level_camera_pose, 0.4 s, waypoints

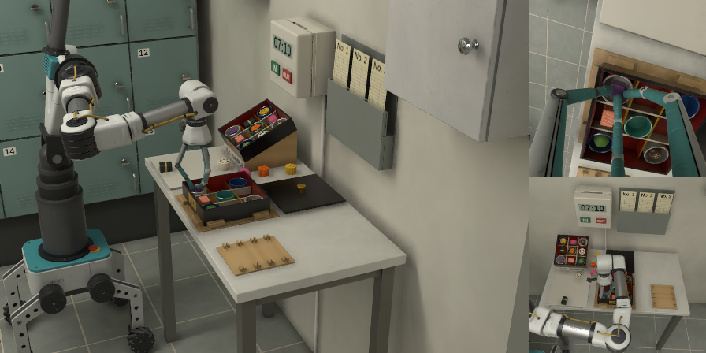R -200 1000 2045, 0 100 -1, 99 0 14, 11, tips 0 -17 198, 9 13 197, -3 2 195. Base. Camera 1047, 0 43 90, 100 0 0
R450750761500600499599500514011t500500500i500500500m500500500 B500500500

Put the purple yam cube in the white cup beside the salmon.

R450750761500600499599500514025t500496501i508498502m486508504
